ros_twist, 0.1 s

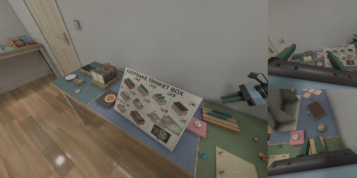R 553 -474 165, 29 60 -75, 90 -43 0, 21. L 338 432 551, 87 -48 -7, -47 -79 -39, 110. Base. Head 2 41. Camera 183 3 550, 75 3 -66, 4 -100 0

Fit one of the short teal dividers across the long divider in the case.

right_twist: {linear: {x: -0.038, y: -0.076, z: -0.175}, angular: {x: 0.05, y: -0.04, z: 0.13}}
right_gripper: {position: 0.021}
left_twist: {linear: {x: 0.000, y: 0.000, z: 0.000}, angular: {x: 0.00, y: 0.00, z: 0.00}}
left_gripper: {position: 0.110}
cmd_vel: {linear: {x: 0.000, y: 0.000}, angular: {z: 0.00}}
head: {pan: 0.00, tilt: 0.00}
